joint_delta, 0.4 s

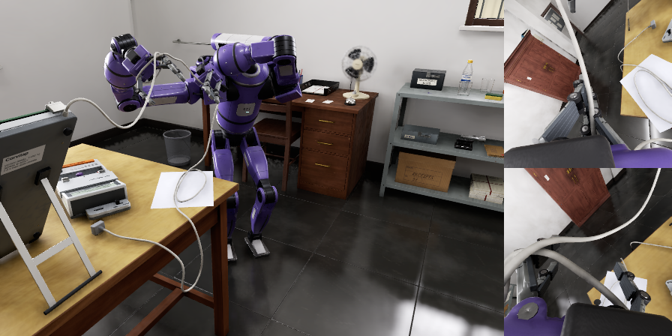R joints 38 89 44 95 105 -72 36, 637 -416 1147, 77 45 -45, 4 -74 -67, 108. L joints 157 17 -80 115 51 -115 78, 482 -240 1082, 95 -9 -29, -25 -75 -61, 0. Torso joints 254. Camera 1815 -474 1376, -88 26 -40, 28 96 1

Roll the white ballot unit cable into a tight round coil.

R612510418491539574550501 L444476500450443545579500 T499
